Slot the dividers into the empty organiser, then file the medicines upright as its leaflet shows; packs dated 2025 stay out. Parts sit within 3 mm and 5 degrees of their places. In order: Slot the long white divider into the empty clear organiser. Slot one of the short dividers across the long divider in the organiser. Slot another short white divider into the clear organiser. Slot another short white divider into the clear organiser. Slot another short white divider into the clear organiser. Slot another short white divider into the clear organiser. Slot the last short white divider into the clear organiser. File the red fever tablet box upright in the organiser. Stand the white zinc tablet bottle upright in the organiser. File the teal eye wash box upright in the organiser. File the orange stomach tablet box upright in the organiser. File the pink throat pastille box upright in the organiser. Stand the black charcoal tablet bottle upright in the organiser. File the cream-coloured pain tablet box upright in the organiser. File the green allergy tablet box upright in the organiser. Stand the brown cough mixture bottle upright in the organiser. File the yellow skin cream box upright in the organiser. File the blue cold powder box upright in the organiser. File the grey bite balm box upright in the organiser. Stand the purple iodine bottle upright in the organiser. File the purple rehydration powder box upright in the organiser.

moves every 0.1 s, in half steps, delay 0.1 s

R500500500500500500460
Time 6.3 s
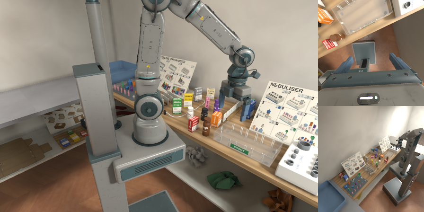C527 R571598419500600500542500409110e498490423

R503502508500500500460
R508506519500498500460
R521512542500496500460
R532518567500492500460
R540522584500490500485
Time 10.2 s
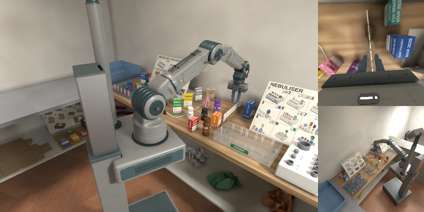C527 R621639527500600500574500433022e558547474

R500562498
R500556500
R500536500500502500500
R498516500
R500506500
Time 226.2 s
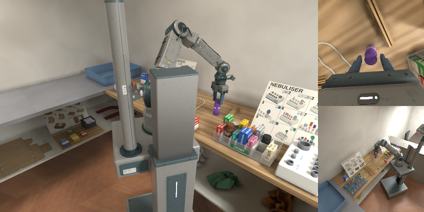C527 R592639527500600500537500407055e522529514

R500500500500500500476
hold
R500500500
hold
R500498500
R500486500500500500494
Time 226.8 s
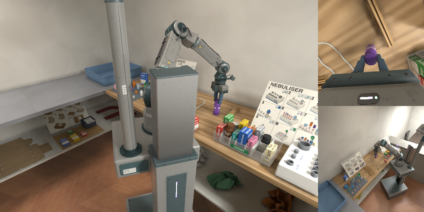C527 R592639527500600500537500407035e522529514

R500468500
R502444496
R503424490
R507416469
R512420444
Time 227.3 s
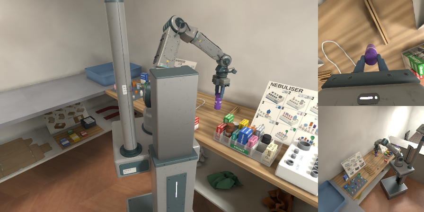C527 R593626525500600500538500407035e519523510

R517434424
R520446413e503464459
R520454407
R519460405
R521464401
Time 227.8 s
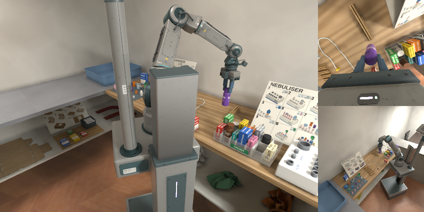C527 R598610503500600500537500407035e519512498

R523466401
R523470401
R523476399e522490467
R522482397
R523488399498502500500
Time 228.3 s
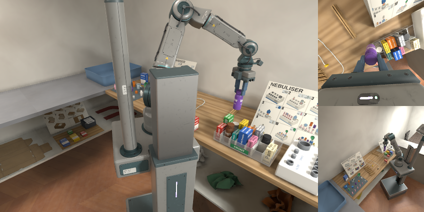C527 R604602476500600500538500407035e524506486

R522496397
R522502397
R522506397500500500500
R522510397e551512472
R523518399e555518473
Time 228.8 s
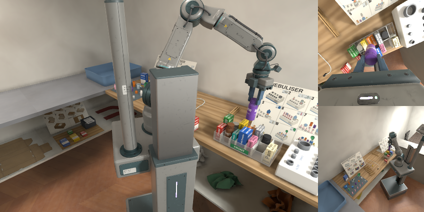C527 R610602448500600500537500407035e534505477

R523524403e557520471
R518540415
R515550434
R510544461
R504528483
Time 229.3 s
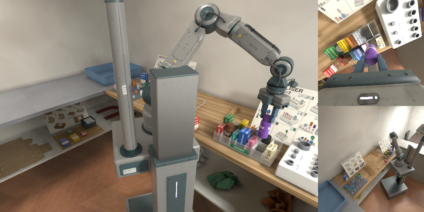C527 R615612425500600500537500407035e550511469

R500514496
R498508500
hold
R500502502
hold
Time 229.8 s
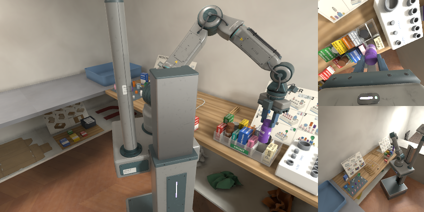C527 R615616424500600500537500407035e553513469

R500500500
hold
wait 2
R500514500
R500528498
R500540498
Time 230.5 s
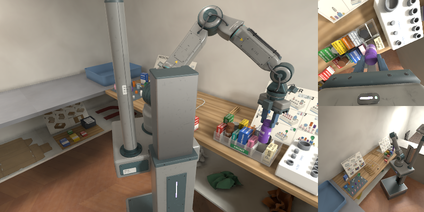C527 R615617424500600500537500407035e553514469

R500544498
R500544500
R500544500
R500550500
R500552500e527528503
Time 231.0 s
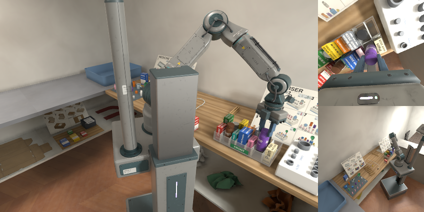C527 R615629424500600500537500407035e559518468

R498542500
R498524500
R500510500
R500504500
hold
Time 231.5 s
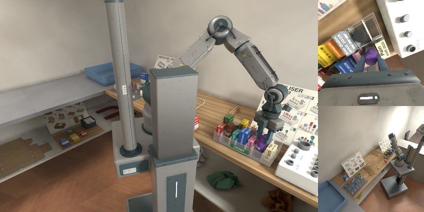C527 R615638424500600500537500407035e564523468

hold
R500504500500500500512
hold
hold
hold
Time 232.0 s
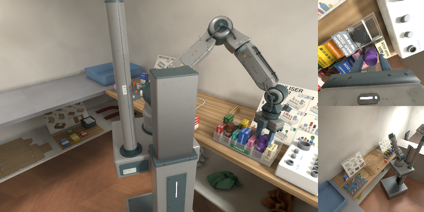C527 R615638424500600500537500407047e564523468

R500492500
R500480500
R502464498500498500500
R507452493500496498500
R526452479502494496500
